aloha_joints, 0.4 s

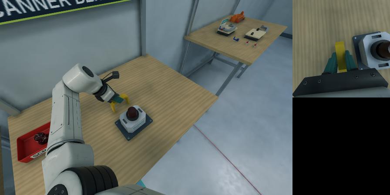R joints -57 65 77 61 -90 -81 -104, 903 126 937, 12 -46 -88, -97 -25 0, 27. Torso joints 478. Base. Head -26 51. Camera 511 161 1393, 57 -28 -78, -45 -90 0
[-0.987, 1.139, 1.345, 1.065, -1.565, -1.415, -1.812, 0.29, 0.478, 0.000, 0.000, 0.000, -0.462, 0.887]

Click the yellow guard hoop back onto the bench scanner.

[-1.028, 1.239, 1.331, 1.193, -1.634, -1.483, -1.928, 0.00, 0.477, 0.000, 0.000, 0.000, -0.463, 0.886]
